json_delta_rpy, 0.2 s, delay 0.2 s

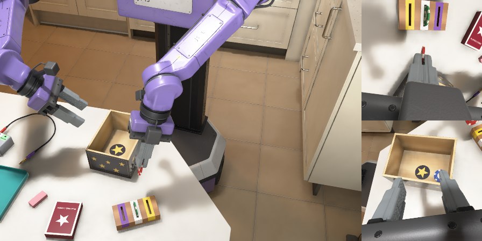R 602 -57 162, -24 66 -71, 94 35 1, 52. L 665 136 120, 34 -15 -93, 44 -85 29, 2. Camera 1180 387 828, -67 -20 -71, -30 95 2

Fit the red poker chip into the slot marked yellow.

{"right": {"position": {"x": 0.0, "y": -0.1, "z": 0.0}}, "left": {"position": {"x": 14.9, "y": 9.4, "z": -21.6}, "rotation": {"roll": 6.2, "pitch": 0.2, "yaw": 3.1}, "grip": 0.00}}
